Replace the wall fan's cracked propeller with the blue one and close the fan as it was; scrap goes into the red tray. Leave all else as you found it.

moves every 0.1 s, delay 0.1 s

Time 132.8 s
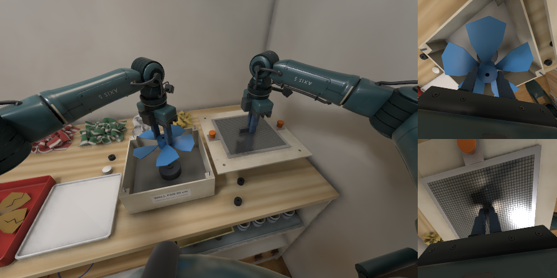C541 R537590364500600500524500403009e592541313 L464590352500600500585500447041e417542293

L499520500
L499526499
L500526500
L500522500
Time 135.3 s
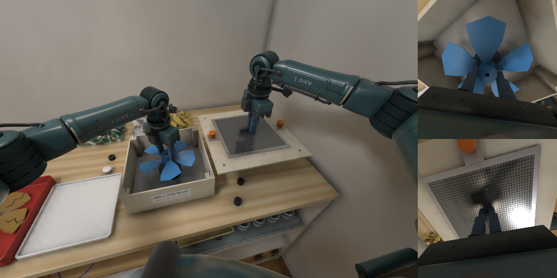C541 R537590364500600500524500403009e592541313 L463609353500600499584499446041e418550293

L496502499
L497502497
L498502496
L500502496
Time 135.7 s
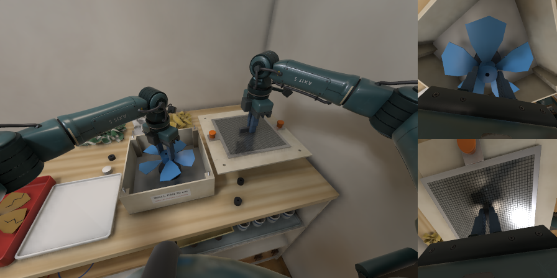C541 R537590364500600500524500403009e591541313 L463609352501600501584500446041e416550292

L501502497
L502502497
L503502499
L504502500
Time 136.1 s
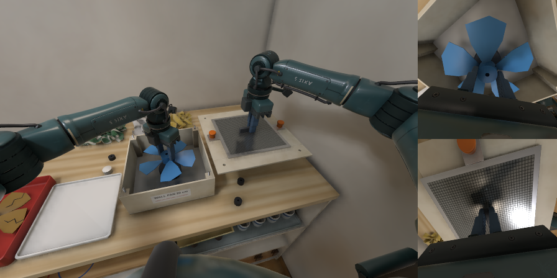C541 R537590364500600500524500403009e592541313 L464609352500600501585501447041e417550293

L503502501
L502502502
L501500503
L499499503
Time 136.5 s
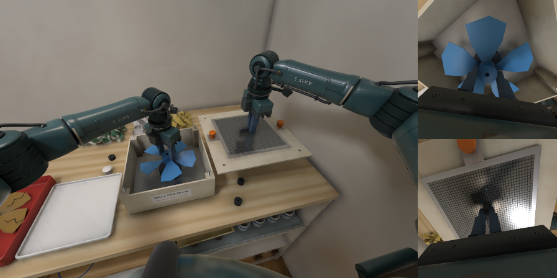C541 R537590364500600500524500403009e592541313 L464609353499600499585500447041e419551293

L498499503
L497499503
L498499501
L499499499
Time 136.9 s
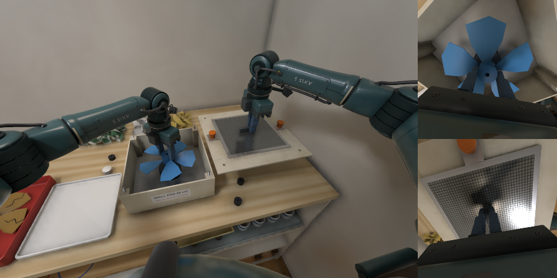C541 R537590364500600500524500403009e592541313 L464609353500600499584499446041e418551293

L500501499
L500502499
hold
L500500500
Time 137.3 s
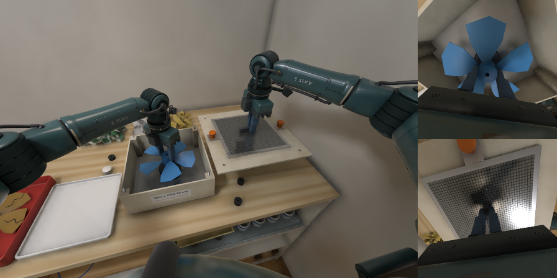C541 R537590364500600500524500403009e592541313 L464610352500600500584500446041e417551293

hold
hold
L500502500
L500505500
L500509499
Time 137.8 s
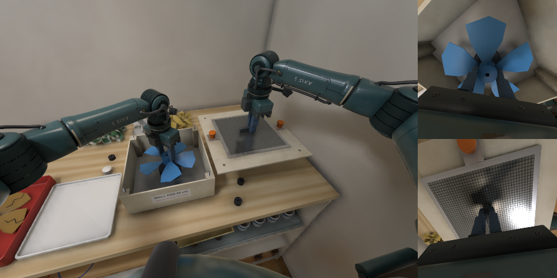C541 R537590364500600500524500403009e592541313 L464611353500600500584500446041e418552293

L500512499
L499512499
L500510500
L499507500
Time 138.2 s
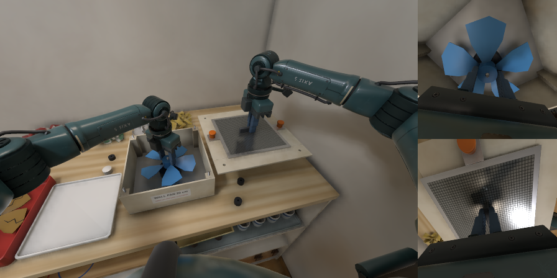C541 R537590364500600500524500403009e592541313 L464616352500600500584500446041e418554292

L500504500
hold
hold
L500503499500500500513
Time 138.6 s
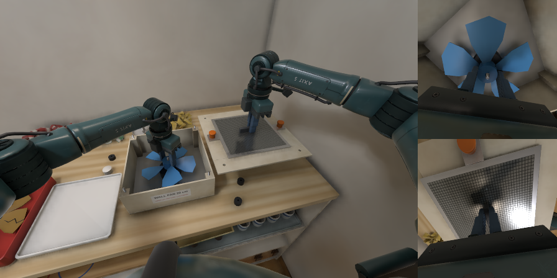C541 R537590364500600500524500403009e592541313 L464617353500600500584500446041e418554293

hold
hold
hold
L501501499
L501494499500498500500
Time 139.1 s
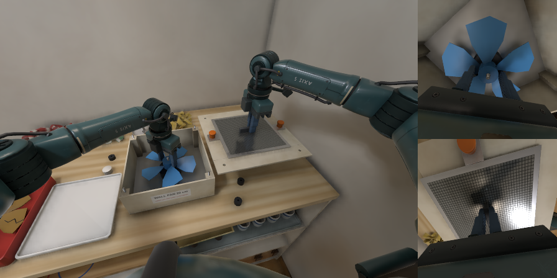C541 R537590364500600500524500403009e592541313 L463617353500600500584500447054e418554292

L501484499500496500500
L500468500500493500500
L498457500500490500496
L490457500500489500500
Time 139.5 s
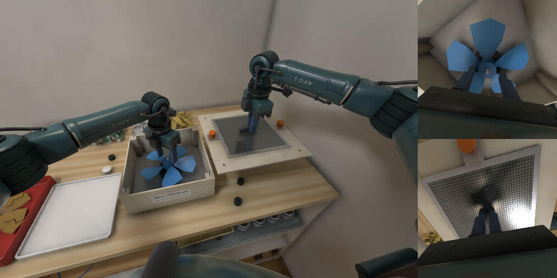C541 R537590364500600500524500403009e592541313 L464607352500600500588500453054e417548293

L480464501500489500500
L463477501500488500500
L447489501500488500500
L438497501500488500500
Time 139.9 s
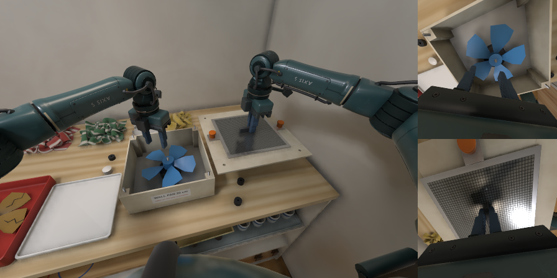C541 R537590364500600500524500403009e591541313 L451594353500600500595500470050e407543289

L436499501500488500500
L436500502500488500500
L436501502500488500500
L439503501500488501500
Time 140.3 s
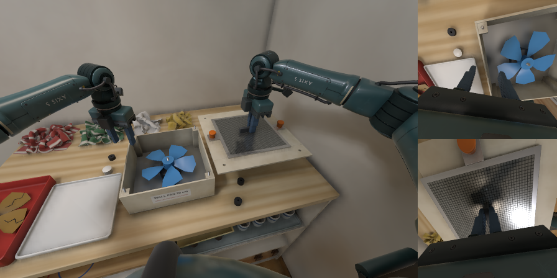C541 R537590364500600500524500403009e592541313 L423593354500600500599500488050e396543282

L444508501500489501500
L460522501500489500500
L475536501500489500500
L489541500500490501500
